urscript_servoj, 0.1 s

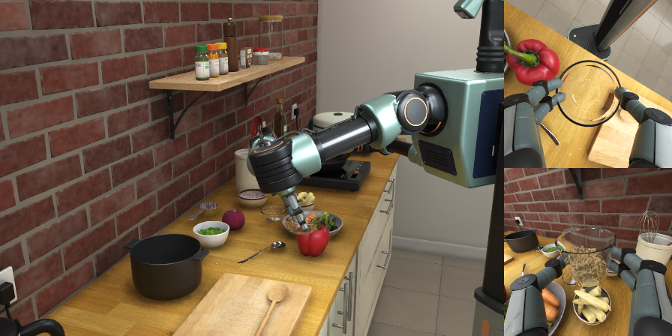R joints 44 -13 47 71 -63 6, 697 110 1128, 31 94 -14, 95 -32 0, 57, tips 0 -38 146, 12 37 147, -12 35 147. L joints -13 75 117 95 -92 7, 313 362 1049, -29 -32 -90, -92 34 17, 77, tips 0 50 145, 12 -46 145, -12 -42 144. Torso joints 836. Camera -860 1005 1615, 88 -37 -29, -40 -92 -2
servoj([0.7680, -0.2292, 0.8261, 1.2313, -1.1036, 0.1105]) # right
rq_move(140) # right
set_thumb([0.000, -0.038, 0.146]) # right
set_index([0.012, 0.037, 0.147]) # right
set_middle([-0.012, 0.035, 0.147]) # right
servoj([-0.2201, 1.3099, 2.0381, 1.6655, -1.6116, 0.1280]) # left
rq_move(100) # left
set_thumb([0.000, 0.050, 0.145]) # left
set_index([0.012, -0.046, 0.145]) # left
set_middle([-0.012, -0.042, 0.144]) # left
set_torso([0.836])

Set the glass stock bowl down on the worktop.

servoj([0.7643, -0.2292, 0.8340, 1.2301, -1.1059, 0.1138]) # right
rq_move(171) # right
set_thumb([0.000, -0.024, 0.143]) # right
set_index([0.012, 0.025, 0.145]) # right
set_middle([-0.012, 0.023, 0.145]) # right
servoj([-0.3324, 1.3446, 1.8820, 1.7565, -1.3885, -0.0642]) # left
rq_move(130) # left
set_thumb([0.000, 0.034, 0.145]) # left
set_index([0.012, -0.031, 0.144]) # left
set_middle([-0.012, -0.029, 0.143]) # left
